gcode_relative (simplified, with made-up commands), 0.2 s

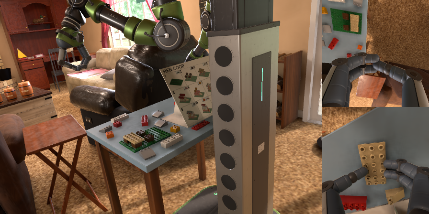R 481 -308 10, 0 0 -100, -32 -95 0, 29, tips 0 -23 129, 12 23 131, -12 23 131. L 299 417 341, 0 0 -100, 0 100 0, 0, tips 0 4 127, 12 -2 129, -12 -2 129. Base. Camera -550 734 462, 74 -59 -33, -65 -75 -13

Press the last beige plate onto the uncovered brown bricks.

T1 G91 G1 X-0.5 Y1.2 Z14.5 A0.0 B0.1 C0.5 S14.3
